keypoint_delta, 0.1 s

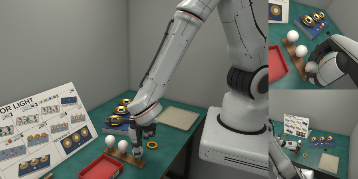R 5 524 658, 0 100 1, 0 -1 100, 35, tips 21 37 176, 33 92 178, 9 94 178, -14 60 79, -31 60 72. Base. Camera 594, 0 37 93, 100 1 0

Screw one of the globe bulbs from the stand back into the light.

R500493500500499514500499485t501518496i499490497m500490496r500500500l501500500 B500500500
